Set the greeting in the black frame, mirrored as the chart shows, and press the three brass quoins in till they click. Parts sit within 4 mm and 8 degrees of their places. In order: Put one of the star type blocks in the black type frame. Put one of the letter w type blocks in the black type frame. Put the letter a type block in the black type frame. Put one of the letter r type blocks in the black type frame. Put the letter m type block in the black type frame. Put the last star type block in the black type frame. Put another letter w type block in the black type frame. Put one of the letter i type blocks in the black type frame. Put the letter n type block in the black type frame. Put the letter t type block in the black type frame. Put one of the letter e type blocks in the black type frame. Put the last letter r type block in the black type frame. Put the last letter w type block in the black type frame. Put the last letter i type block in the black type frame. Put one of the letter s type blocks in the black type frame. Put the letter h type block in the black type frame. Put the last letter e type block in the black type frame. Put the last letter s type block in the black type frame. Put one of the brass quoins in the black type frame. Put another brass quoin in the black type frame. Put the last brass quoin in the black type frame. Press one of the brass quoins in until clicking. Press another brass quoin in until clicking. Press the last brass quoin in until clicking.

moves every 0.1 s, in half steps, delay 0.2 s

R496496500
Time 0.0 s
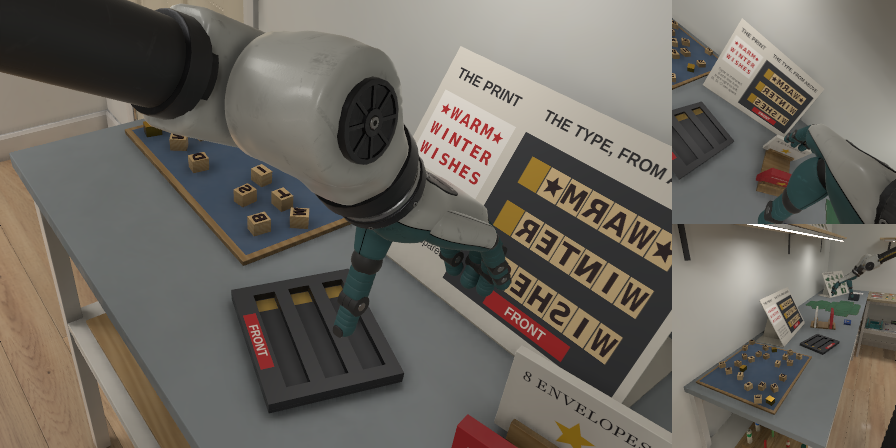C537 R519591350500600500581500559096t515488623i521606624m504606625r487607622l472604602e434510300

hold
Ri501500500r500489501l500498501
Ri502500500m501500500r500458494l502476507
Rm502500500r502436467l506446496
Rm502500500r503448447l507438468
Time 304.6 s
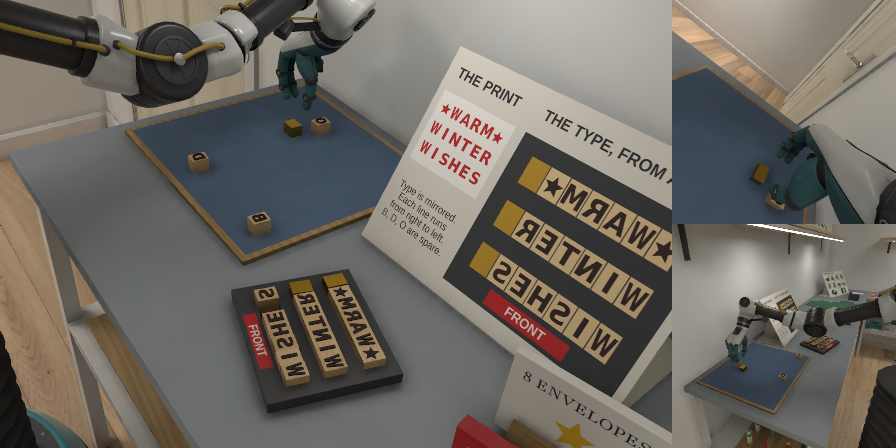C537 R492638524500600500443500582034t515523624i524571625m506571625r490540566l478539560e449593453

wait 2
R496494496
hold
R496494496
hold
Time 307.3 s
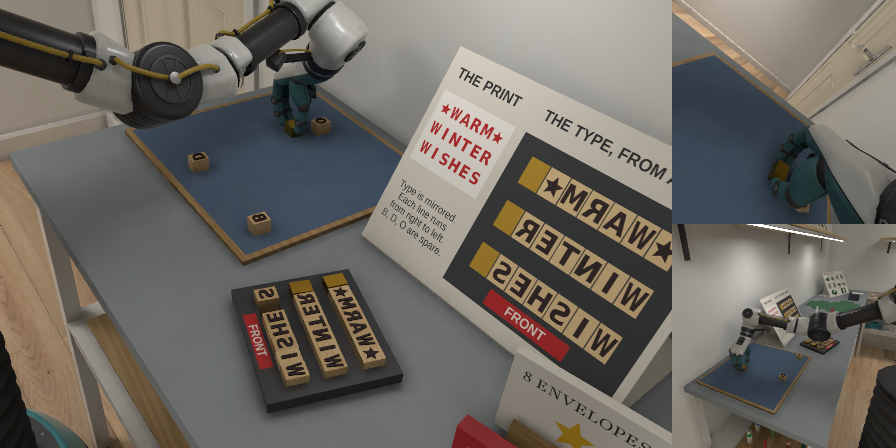C537 R489649522500600500443500582023t515528624i523566625m506566625r490540563l479539557e448599449

R497450494500506500500l500500498
R497454492500516500500r500500497l500500498
R499464490500532500500r500500497l501501498
R501476484500550500500
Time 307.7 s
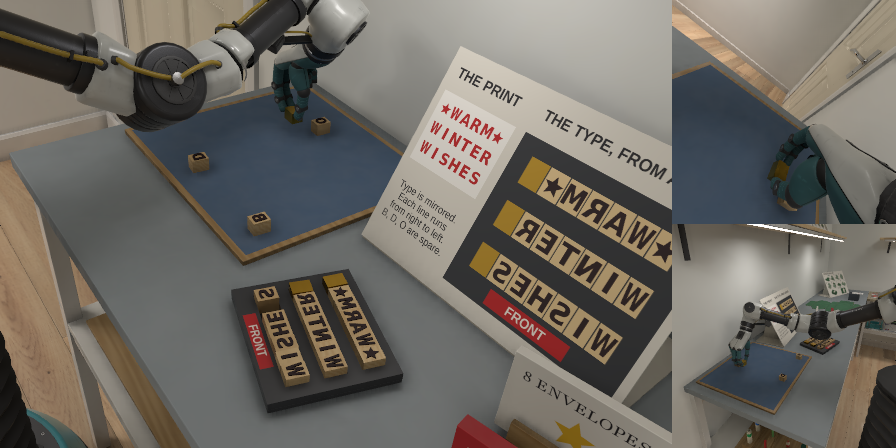C537 R489640521500600500448500585023t515528624i523565625m506565625r490540560l479539555e450598445

R500486480500564500500r500501498l500501498
R498494480500572502500
R498496480502576502500
R498496480502578500500r499501499l500501498
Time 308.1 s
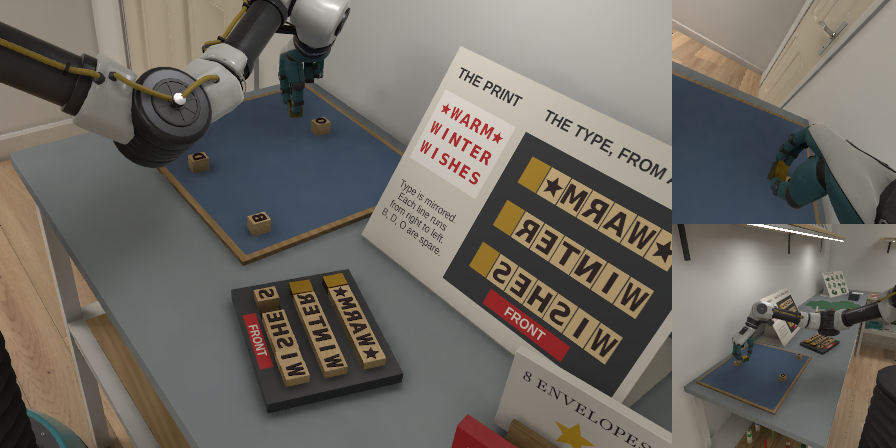C537 R490638518500600499488501599023t515528624i523565625m506565625r491541558l479541553e454600427

R498496480500580500500
R500496482500578500500
R500496480500578500500r500501499
R500496482500568500500
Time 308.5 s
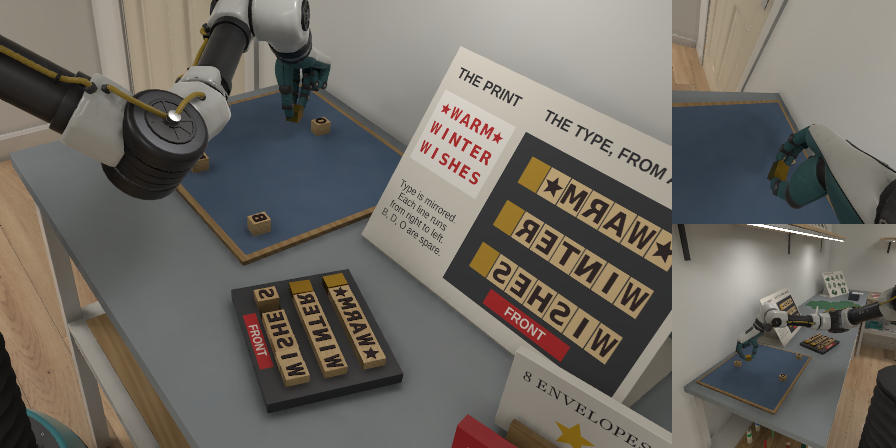C537 R490638514500600500542500591023t515528624i523565625m506565625r490541557l478542551e453602417

R499496486500552500500
R499496492500530500500
R498496496500512500500
R498496498
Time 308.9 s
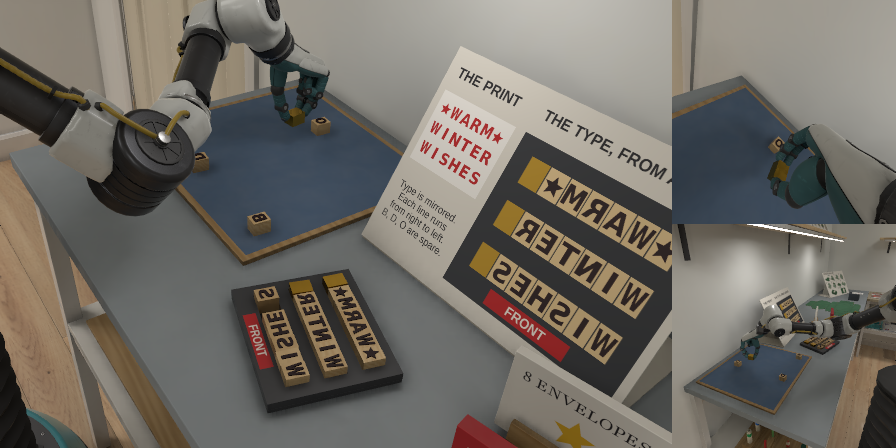C537 R491638511500600500573500569023t515528624i523565625m506565625r490542556l478542551e449608419

hold
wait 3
R498496500
hold
hold
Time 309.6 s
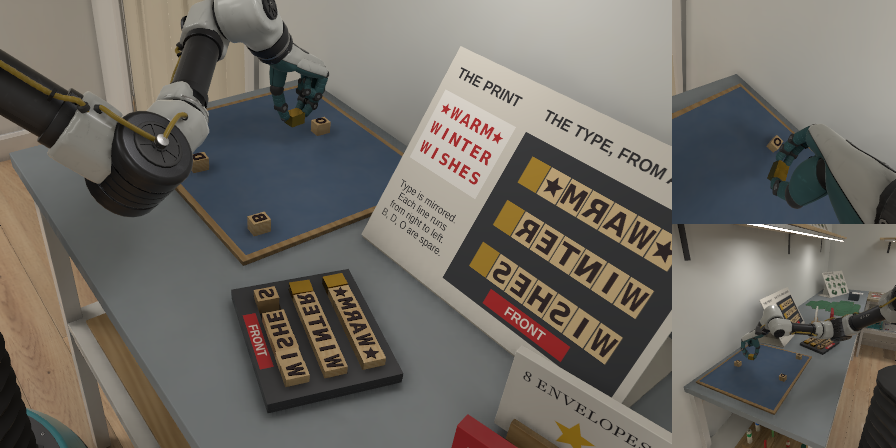C537 R491638511500600500574500568023t515528624i523565625m506565625r490542556l478542551e449608419

R498496500
hold
hold
R498496498 B498501496
B492505485
